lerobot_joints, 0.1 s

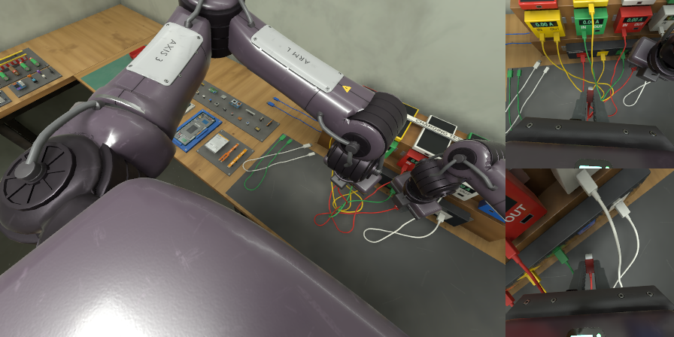R joints 70 26 -83 78 -81 -33 170, 566 -147 876, 23 -15 -96, -54 -84 0, 14. L joints 99 23 -105 116 -72 -27 171, 474 21 992, 49 -9 -87, -18 -98 0, 11. Torso joints 776. Base. Camera 111 42 1472, 40 33 -86, 63 -78 0
{"right_j1.pos": 70.1, "right_j2.pos": 26.5, "right_j3.pos": -82.8, "right_j4.pos": 77.6, "right_j5.pos": -81.1, "right_j6.pos": -32.9, "right_j7.pos": 170.4, "right_grip.pos": 13, "left_j1.pos": 98.8, "left_j2.pos": 23.0, "left_j3.pos": -104.5, "left_j4.pos": 115.9, "left_j5.pos": -71.9, "left_j6.pos": -27.1, "left_j7.pos": 170.6, "left_grip.pos": 10, "t1.pos": 776.0, "forward.pos": 0.0, "left.pos": 0.0, "turn_left.pos": 0.0}

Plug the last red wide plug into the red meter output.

{"right_j1.pos": 77.4, "right_j2.pos": 29.5, "right_j3.pos": -87.3, "right_j4.pos": 82.7, "right_j5.pos": -79.3, "right_j6.pos": -25.6, "right_j7.pos": 159.9, "right_grip.pos": 0, "left_j1.pos": 104.0, "left_j2.pos": 27.9, "left_j3.pos": -101.6, "left_j4.pos": 117.2, "left_j5.pos": -73.9, "left_j6.pos": -20.6, "left_j7.pos": 168.0, "left_grip.pos": 0, "t1.pos": 775.2, "forward.pos": 0.1, "left.pos": 0.1, "turn_left.pos": 0.0}
